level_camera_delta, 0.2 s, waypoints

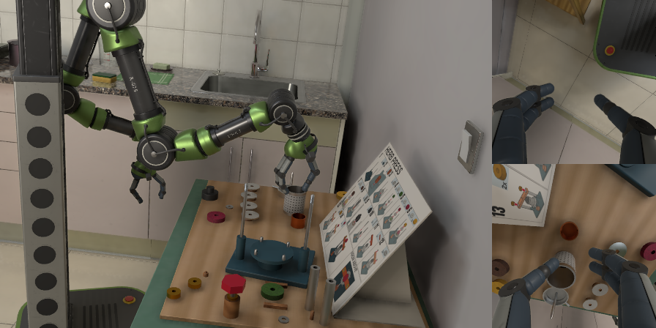R 184 567 1363, -2 100 0, -94 -2 -34, 44, tips 0 -31 145, 12 30 147, -12 30 147. L -281 860 1853, 23 97 8, -92 25 -30, 59, tips 0 39 145, 12 -37 146, -12 -37 146. Base. Camera 1500, 3 35 94, 100 -9 0

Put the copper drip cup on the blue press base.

R512522473500507500499t500500499i500500501m500500501 L500500500500500500501t500500500i500500500m500500500 B500500500
